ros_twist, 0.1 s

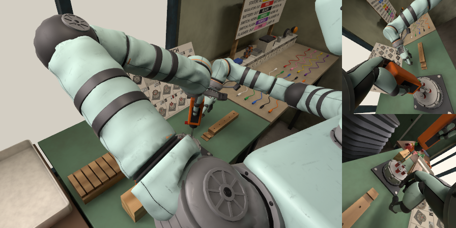R 502 -134 116, 0 0 -100, -39 92 0, 15, tips 14 20 91, 14 59 92, 5 36 62. L 405 -4 265, 0 -2 -100, -79 61 -1, 36, tips 13 -14 104, 20 -63 105, 5 -62 105. Base. Camera -42 341 709, 66 -37 -65, -45 -89 6

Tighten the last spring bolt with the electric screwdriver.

right_twist: {linear: {x: 0.000, y: 0.000, z: 0.000}, angular: {x: 0.00, y: 0.00, z: 0.00}}
right_gripper: {position: 0.016}
right_thumb: {thumb_x: 0.000, thumb_y: 0.000, thumb_z: 0.000}
right_index: {index_x: 0.000, index_y: 0.000, index_z: 0.000}
right_middle: {middle_x: 0.000, middle_y: 0.000, middle_z: 0.000}
left_twist: {linear: {x: 0.004, y: -0.006, z: -0.016}, angular: {x: 0.00, y: 0.00, z: 0.00}}
left_gripper: {position: 0.022}
left_thumb: {thumb_x: 0.000, thumb_y: 0.000, thumb_z: 0.000}
left_index: {index_x: 0.000, index_y: 0.000, index_z: 0.000}
left_middle: {middle_x: 0.000, middle_y: 0.000, middle_z: 0.000}
cmd_vel: {linear: {x: 0.000, y: 0.000}, angular: {z: 0.00}}
